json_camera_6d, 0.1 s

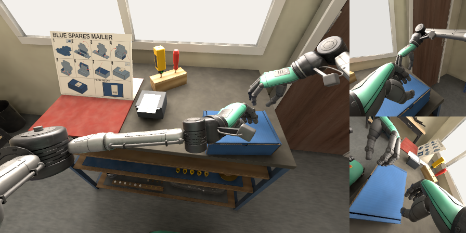R 316 -51 566, 2 67 74, -96 -20 20, 31, tips 15 24 124, 21 70 126, 4 70 125, -12 70 122, -27 73 109. L 229 31 464, 73 44 52, -32 90 -30, 25, tips 15 -27 125, 21 -67 125, 4 -67 125, -12 -68 122, -27 -70 109. Base. Head 8 41. Camera 1302, -2 -67 -74
{"right": {"position": [0.316, -0.051, 0.566], "rotation": [-0.281, 0.714, -0.641, -0.960, -0.199, 0.200], "gripper": 0.031, "thumb": [0.015, 0.024, 0.124], "index": [0.021, 0.070, 0.126], "middle": [0.004, 0.070, 0.125], "ring": [-0.012, 0.070, 0.122], "little": [-0.027, 0.073, 0.109]}, "left": {"position": [0.229, 0.031, 0.464], "rotation": [0.601, -0.056, -0.797, -0.320, 0.897, -0.304], "gripper": 0.025, "thumb": [0.015, -0.027, 0.125], "index": [0.021, -0.067, 0.125], "middle": [0.004, -0.067, 0.125], "ring": [-0.012, -0.068, 0.122], "little": [-0.027, -0.070, 0.109]}, "base": [0.000, 0.000, 0.000], "head": [0.139, 0.721]}

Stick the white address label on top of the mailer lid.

{"right": {"position": [0.315, -0.051, 0.562], "rotation": [-0.281, 0.717, -0.638, -0.960, -0.198, 0.200], "gripper": 0.031, "thumb": [0.015, 0.024, 0.125], "index": [0.021, 0.070, 0.125], "middle": [0.004, 0.069, 0.125], "ring": [-0.013, 0.070, 0.122], "little": [-0.027, 0.073, 0.109]}, "left": {"position": [0.228, 0.032, 0.461], "rotation": [0.600, -0.053, -0.798, -0.320, 0.899, -0.300], "gripper": 0.025, "thumb": [0.015, -0.027, 0.125], "index": [0.021, -0.068, 0.125], "middle": [0.004, -0.068, 0.125], "ring": [-0.012, -0.069, 0.122], "little": [-0.027, -0.070, 0.109]}, "base": [0.000, 0.000, 0.000], "head": [0.139, 0.718]}
